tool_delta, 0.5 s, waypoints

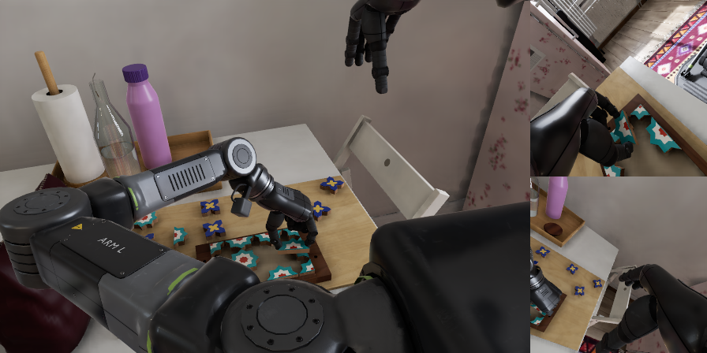R 139 212 570, 0 100 0, -15 0 99, 96, tips 15 -12 123, 21 106 124, 4 106 125, -13 107 122, -28 104 102. L 23 553 561, 0 100 0, -100 0 -3, 25, tips 15 -19 124, 15 -74 125, 7 -45 63, -10 -42 56, -22 -42 51. Base. Camera 621, -3 57 82, 100 6 0

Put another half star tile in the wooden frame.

R500500500500500500500 L549584505500501482485t500491499i501509499m500500500r500500500l501500501
